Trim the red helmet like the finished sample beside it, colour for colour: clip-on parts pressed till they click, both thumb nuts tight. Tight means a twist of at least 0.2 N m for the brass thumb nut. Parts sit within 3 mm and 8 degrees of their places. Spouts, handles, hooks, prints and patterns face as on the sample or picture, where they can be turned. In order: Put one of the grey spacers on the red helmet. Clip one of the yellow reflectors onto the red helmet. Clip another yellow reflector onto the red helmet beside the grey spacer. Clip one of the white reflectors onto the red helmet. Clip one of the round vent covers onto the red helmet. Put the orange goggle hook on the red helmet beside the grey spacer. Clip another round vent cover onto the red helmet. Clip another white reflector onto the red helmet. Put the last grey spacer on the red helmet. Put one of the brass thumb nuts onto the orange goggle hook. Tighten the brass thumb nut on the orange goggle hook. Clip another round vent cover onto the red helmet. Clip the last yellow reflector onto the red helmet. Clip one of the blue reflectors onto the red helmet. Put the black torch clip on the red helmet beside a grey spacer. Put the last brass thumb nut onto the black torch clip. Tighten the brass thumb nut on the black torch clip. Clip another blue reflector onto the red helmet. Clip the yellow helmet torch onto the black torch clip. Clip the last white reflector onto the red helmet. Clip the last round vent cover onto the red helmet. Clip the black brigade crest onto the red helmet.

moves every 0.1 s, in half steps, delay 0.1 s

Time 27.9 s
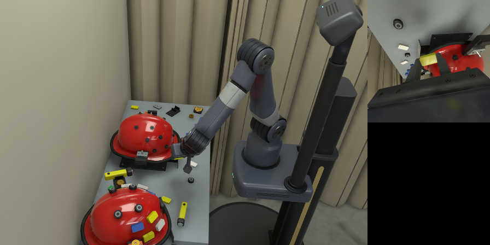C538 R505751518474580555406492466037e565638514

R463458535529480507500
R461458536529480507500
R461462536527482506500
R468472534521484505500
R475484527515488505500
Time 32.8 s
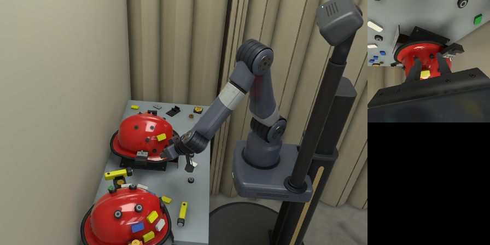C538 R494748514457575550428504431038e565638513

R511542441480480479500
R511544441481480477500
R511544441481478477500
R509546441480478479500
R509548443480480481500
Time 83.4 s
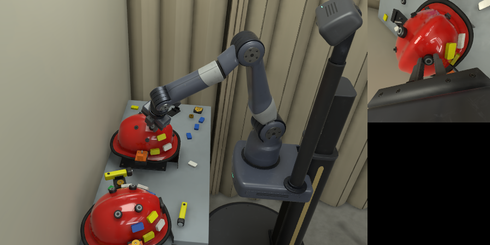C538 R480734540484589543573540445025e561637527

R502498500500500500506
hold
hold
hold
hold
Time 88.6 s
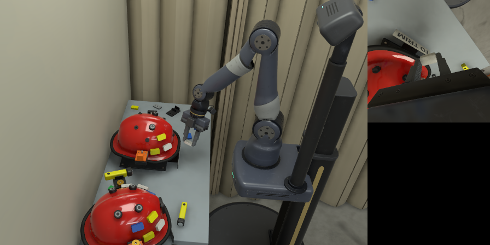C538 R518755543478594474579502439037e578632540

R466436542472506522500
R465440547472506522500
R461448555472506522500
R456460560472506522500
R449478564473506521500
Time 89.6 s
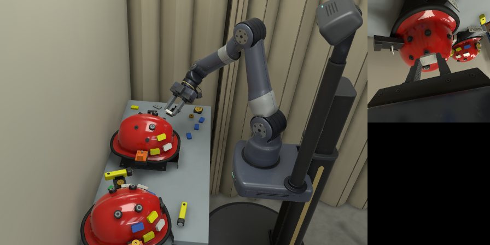C538 R497737569444558441573500432037e568640563

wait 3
R500500498
hold
R500498498
R500498498
hold
hold
R494506490500498502500
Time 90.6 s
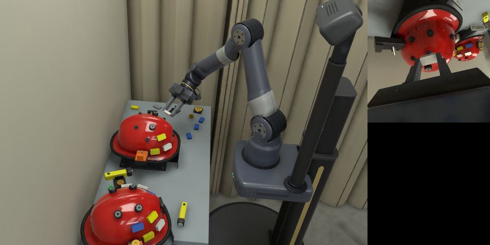C538 R496738570444557441572500431037e567640564

R487514483
R487514483
R492510490
R494506492
R494506492
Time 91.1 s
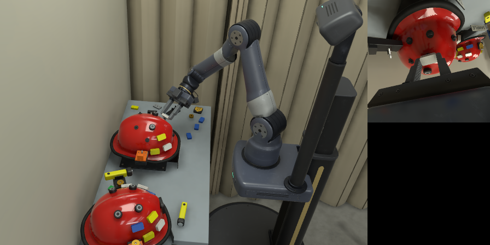C538 R493741566444557440573500432037e564642564

R497504493
hold
R498500498
hold
R498502498
R495504493
R492508490
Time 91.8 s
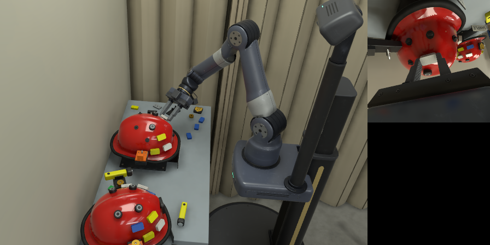C538 R492741566444557440573500432037e563642564

R487512485
R484516482
hold
hold
R492508490
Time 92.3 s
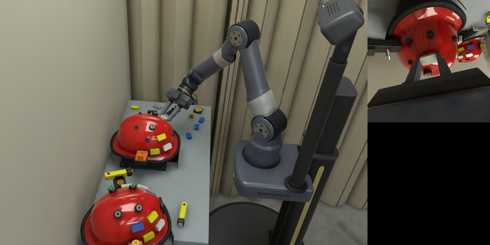C538 R492742566443557440573501432037e563642564

R497502495
R502498498
R504496501
hold
hold
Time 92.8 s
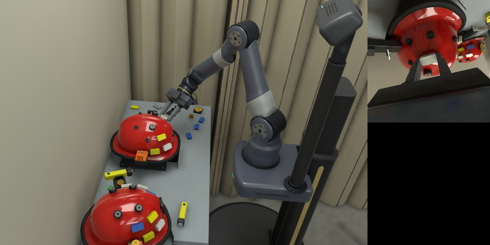C538 R492742566444557440573500432037e563642564

R502496498500500500510
R500498498500500500506
hold
hold
hold
hold
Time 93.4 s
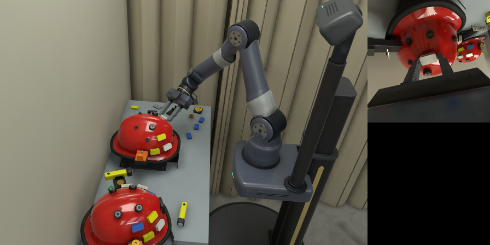C538 R492741566444557440573500432043e563642564

R510492519502500498500
R518488539505498495500
R510500566512498491500
R497518585518498484515
R489530596523496481500
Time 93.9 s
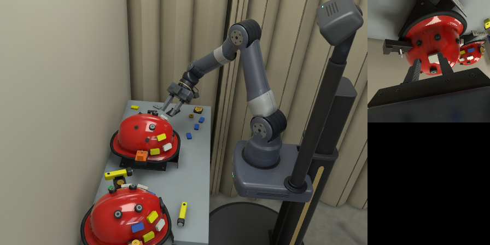C538 R494742579449566445574501433048e564643567

R484536599528496478500
R483538595528496478500
R483538593528496478500
R484538589528498478500
R482538588528498478500
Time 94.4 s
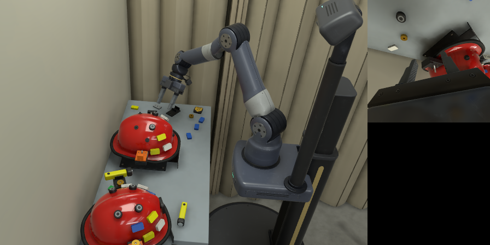C538 R490752605467586462577501436058e555652576

R482538588528496478500
R482538588528496478500
R482540588530496478500
R480544590530496478500
R480544588525496479500
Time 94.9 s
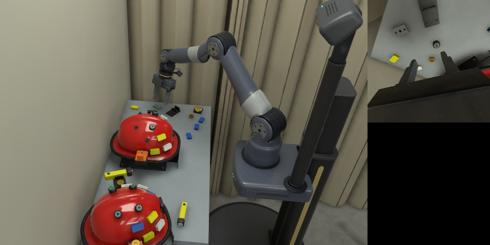C538 R485762627485597483579501439058e547662583

R481544584523498481500
R486538562520498486500
R491532541515498489500
R496518520
hold
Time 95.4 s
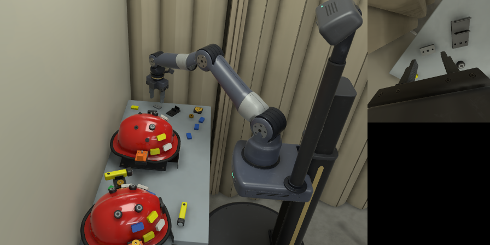C538 R481772644500600499580499440058e537680590

hold
hold
hold
R502516498
R504534499
R504540499
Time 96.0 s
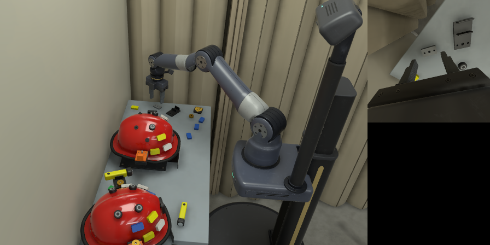C538 R481773645500600500580500440058e536681590

R504536499
R504526499
R504518499502500500460
R502512498502500500460
R500506498500500500460
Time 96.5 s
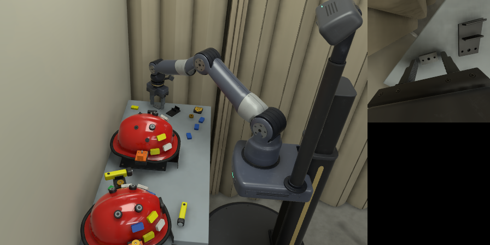C538 R482782645500600500580500440057e535685592

R500500500500500500460
R502498500500500500490
R502498500500500500490
R502498498500500500490
hold
R500498498
hold
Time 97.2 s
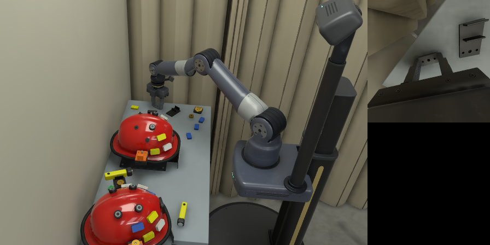C538 R482783645500600500580500440041e535686592

hold
hold
R501476494500498500500
R502452484500496500500
R499434461500490500500
R498430438500484500500
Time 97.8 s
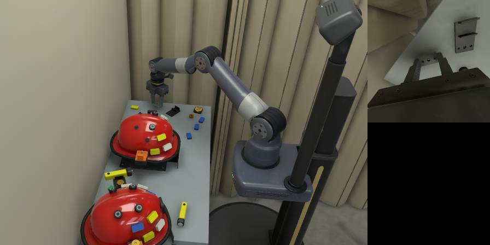C538 R482777642500600500582500442041e536682590

R495426423500480500500
R494428417500476500500
R495432415500476500500
R495434413498476500500
R495436413498476500500
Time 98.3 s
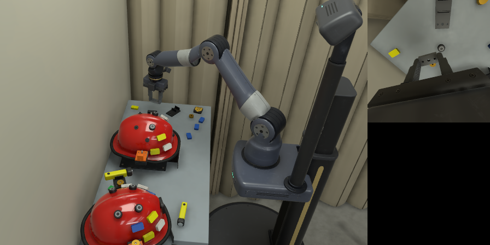C538 R480758621500600501591500460041e540664576

R496440411500474500500
R494442406500474500500
R493446406498476500500
R493454406498480500500
R496468411500482500500
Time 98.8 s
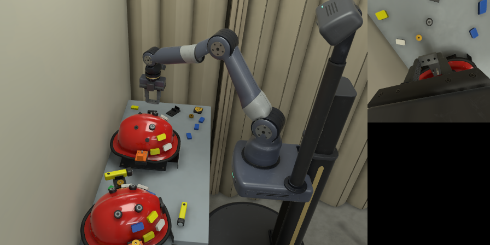C538 R477742594500600500599500483041e546649558

R497492432500486500500
R498512454498490500500
R499514479498494500500
R501506494
hold
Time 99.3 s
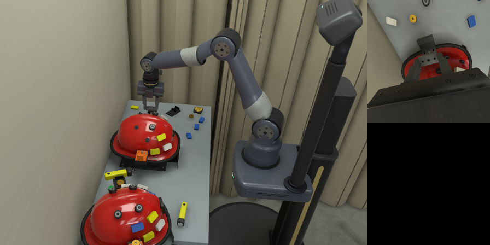C538 R477743583500600500600500492041e547647554

hold
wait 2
R502506502
R502514502
R502516502
R502512500
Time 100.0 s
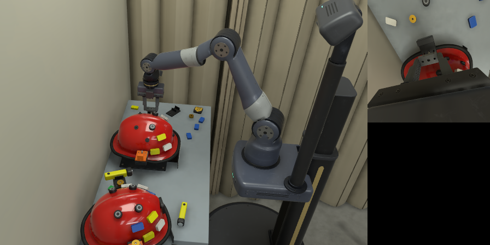C538 R477744584500600500600500492041e546648554

R502512500
R502512500
R502508500
hold
hold
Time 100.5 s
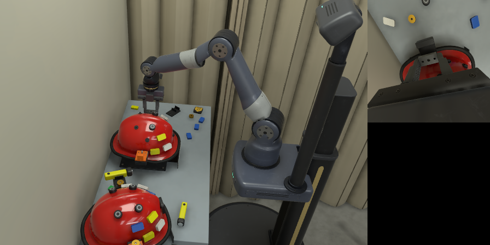C538 R477748584500600500600500492041e545648555

hold
R502508500
R502516500
R502520500
R502518500
R502518500
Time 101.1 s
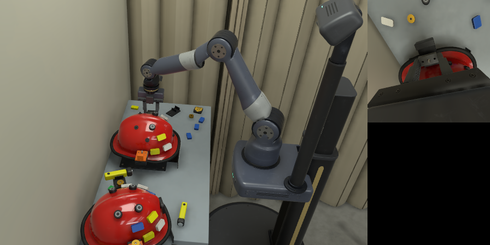C538 R477750584500600500600500492041e544649555

R502522500
hold
hold
R500498500500500500510
R500496500500500500508
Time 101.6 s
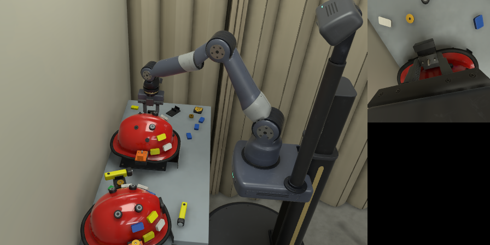C538 R477753584501600500600499492043e543650555

hold
hold
hold
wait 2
R502476500
R501454506
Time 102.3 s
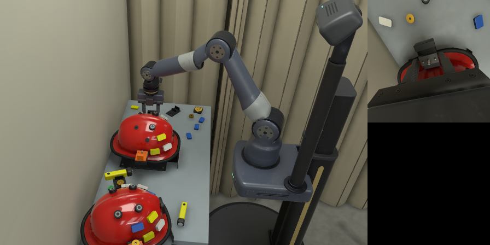C538 R477753584501600500600499492049e543650555

R495444530
R490452553500500500492
R486488573
R482528580
R483562574
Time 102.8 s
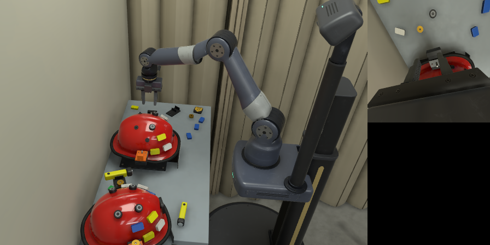C538 R474744596500600500600500492041e544651559

R489580559
R493588539
R496588526
R499574512
R501554506
